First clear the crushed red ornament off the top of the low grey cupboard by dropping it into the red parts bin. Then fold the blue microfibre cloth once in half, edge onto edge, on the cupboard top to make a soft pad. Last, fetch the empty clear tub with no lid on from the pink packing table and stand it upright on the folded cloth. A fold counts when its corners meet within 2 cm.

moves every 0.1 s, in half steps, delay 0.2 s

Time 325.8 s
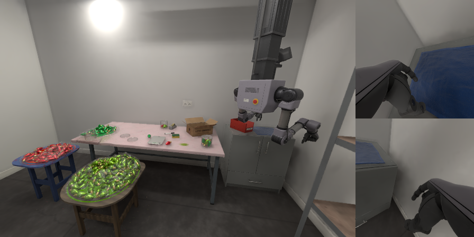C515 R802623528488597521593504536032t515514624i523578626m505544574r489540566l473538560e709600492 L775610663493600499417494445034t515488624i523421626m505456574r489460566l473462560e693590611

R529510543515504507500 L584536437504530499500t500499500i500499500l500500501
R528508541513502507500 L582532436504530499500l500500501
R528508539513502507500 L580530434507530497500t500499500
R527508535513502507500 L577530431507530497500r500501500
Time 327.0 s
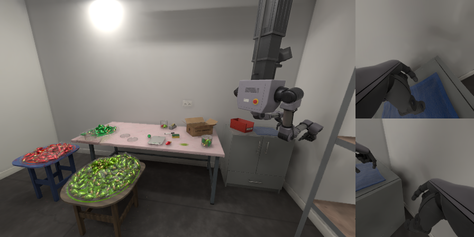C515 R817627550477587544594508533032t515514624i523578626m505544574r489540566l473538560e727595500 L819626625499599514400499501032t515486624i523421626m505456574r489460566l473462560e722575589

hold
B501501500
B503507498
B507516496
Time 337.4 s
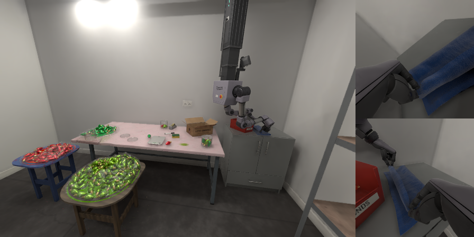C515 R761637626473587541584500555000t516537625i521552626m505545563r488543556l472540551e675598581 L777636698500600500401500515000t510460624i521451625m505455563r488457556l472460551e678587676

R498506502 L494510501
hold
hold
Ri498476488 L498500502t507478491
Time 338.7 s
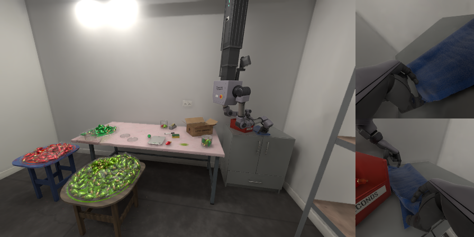C515 R758639627471587540581500559019t515523624i523571625m505543574r489540565l473538559e673598582 L772638699500600500401500515020t516478624i523429625m505457574r489459565l473463560e674590676

R481500502 L475500503
R481498502 L477498503
R481494502500498500500 L479496504
R484490499500496500500 L483488502
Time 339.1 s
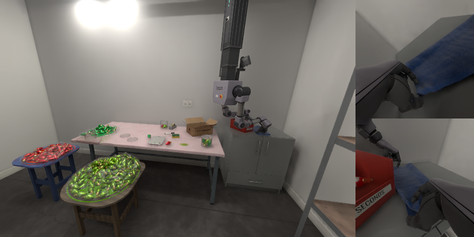C515 R754639627471587540581500559019t515523624i523570625m505543574r489540566l473537559e669599583 L768638700500600500401500515019t515477624i523430625m505457574r489460566l473463560e670592675

R489474494500492500500 L489474502
R492458488500486500500 L494458501
R498440483500482500500 L498440500
R500430482500478500500 L500430500
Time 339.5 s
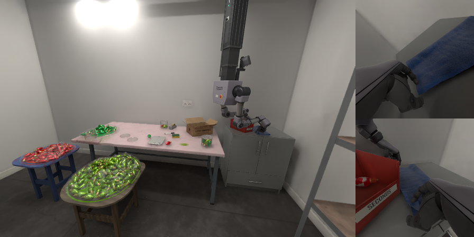C515 R750636627470587539579500561018t515523624i523570625m505543574r489540566l473537559e667599583 L764635700500600500401500515019t515477624i523430625m505457574r489460566l473463560e667593675

R500430482502478502500 L502430500
R500438484502482502500 L502440500
R499462487500488500500 L500462500
R499488496
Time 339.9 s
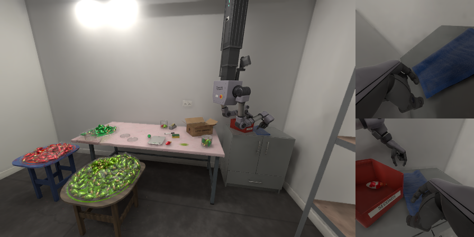C515 R749621622464587534568500573018t515523624i523570625m505543574r489540566l473537559e675599578 L763620700500600500401500515019t515477624i523430625m505457574r489460566l473463560e670592674

hold
hold
hold
hold
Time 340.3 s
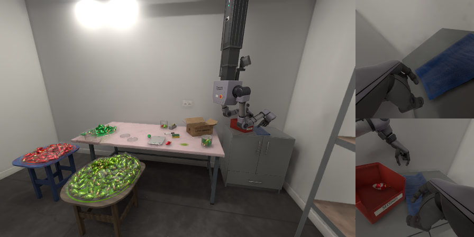C515 R749618621463587533566500575018t515523624i523570625m505543574r489540566l473537559e676599577 L763617700500600500401500515019t515477624i523430625m505457574r489460566l473463560e670592674

hold
R502500500
hold
hold
hold
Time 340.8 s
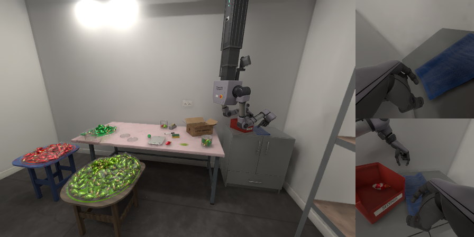C515 R750618621463587533566500575018t515523624i523570625m505543574r489540566l473537559e676599577 L763617700500600500401500515019t515477624i523430625m505457574r489460566l473463560e670592674

R507514508504500499500 L498514502501500506500
R515528518509498496500 L498530502502500511500
R523542528514496491500 L498544502504500517500
R528552533517496489500 L496554501505500522500
R526556530515496489500 L496556501506500520500
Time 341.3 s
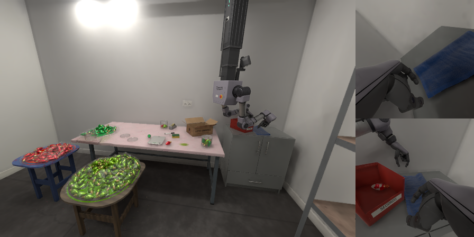C515 R752622624464586536565495576018t515523624i523570625m505543574r489540566l473537559e677598577 L763621701495600501401494515019t515477624i523430625m505457574r489460566l473463560e672591675

R523556528515498489500 L498558502504500517500
R515552518 L498552502504500511500
R507546508505500497500 L498544502
R502536502 L500534500
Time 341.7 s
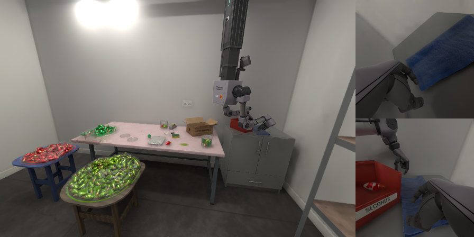C515 R757632630469584544562483577018t515523624i523570625m505543574r489540566l473537559e679598577 L762632701482598505403481515019t515477624i523430625m505457574r489460566l473463560e674590675

R500526500 L500524500500500500500
R500514500 L500512500
L500504500
R500500500 L500500500
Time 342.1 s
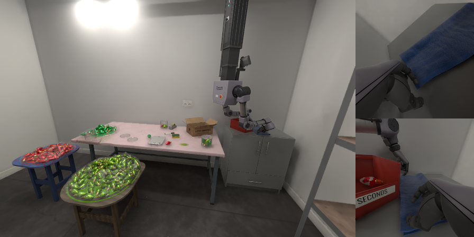C515 R758640631470584545562481576018t515524624i523570625m505543574r489540566l473537559e680598577 L761639701480598506403479515019t515477624i523430625m505457574r489460566l473463560e674590675

R498496500 L500496500i500500501
R498480500 L500482500
R497464497498502500500 L500466500
R493446484494508501500 L498448500499500496500
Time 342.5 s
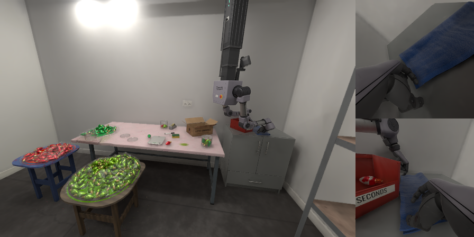C515 R758640631470584545562481576018t515524624i523570625m505543574r489540566l473537559e680598577 L761639701480598506403479515019t515477624i522430625m505457574r489460566l473463560e674590675

R488438471491516504500 L498434498496500489500
R478442458487524505500 L497432497496500483500
R474448451482528506500 L495434497495500478500
R474456451482528506500 L495442497495500478500
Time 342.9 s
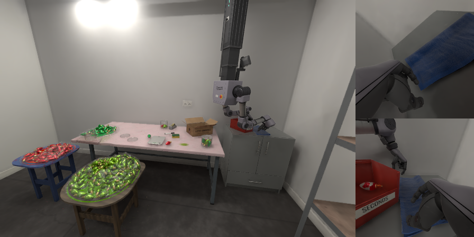C515 R756630628472585544567484573018t515524624i523570625m505543574r489540566l473537559e676599576 L761629701484599505403483515019t515477624i522430626m505457574r489460566l473463560e673590674

R477460454484526507500 L496452499494500482500
R482466461487522505500 L500474500496500491500
R487470468489518504500 L500490500
R494484482493510503500
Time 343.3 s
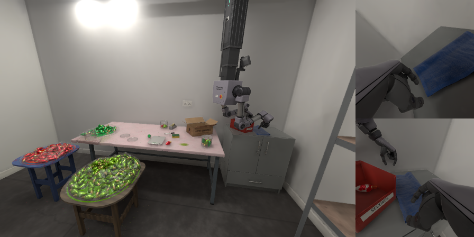C515 R751620618477589539581495559018t515524624i523570625m505543574r489540566l473537559e666600576 L761617700498600501401498515019t515477624i522430626m505457574r489460566l473463560e669592674

R497494493
hold
hold
R499516504500500508500
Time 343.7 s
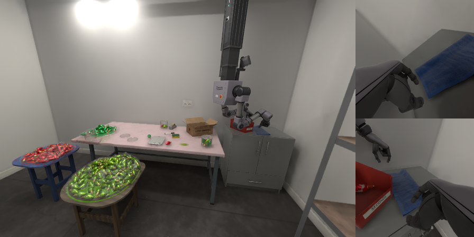C515 R749616613478591536586500552018t515524624i523570625m505543574r489540566l473537559e664600576 L761616700500600500401500515019t515477624i522430626m505457574r489460566l473463560e669592674

R498532510501500515500
R498550518501502523500
R499560522500502529500
R498562520500502529500
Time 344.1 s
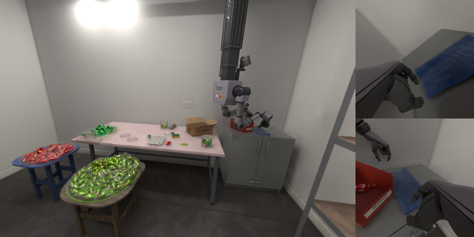C515 R749619614473589536585504552018t515524624i523570625m505543574r489540566l473537559e665600577 L761616700500600500401500515019t515477624i522430626m505457574r489460566l473463560e669592674

R498562518500504527500
R497558512500504518500 L500500500
R498554508
R500542502500500502500
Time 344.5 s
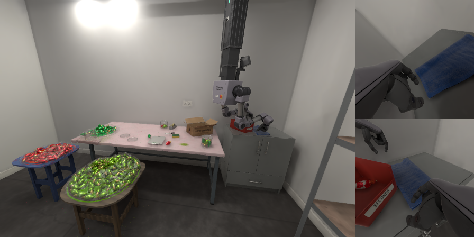C515 R748631618456582538584522550018t515524624i523570625m505543574r489540566l473537559e669599579 L761616700500600500401500515019t515477624i522430626m505457574r489460566l473463560e669592674

R500530500
R500516498
hold
Ri500501501
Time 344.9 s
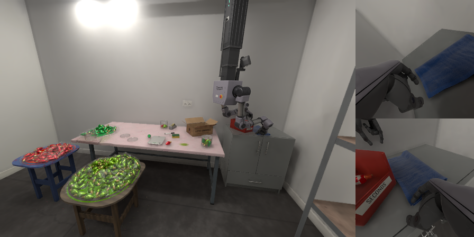C515 R747641619453580538583525550018t515524624i523570625m505543574r489540566l473537559e670599578 L761616700500600500401500515019t515477624i522430626m505457574r489460566l473463560e669592674

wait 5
Ri500502500
hold
R500500500
R500494500
R500478498
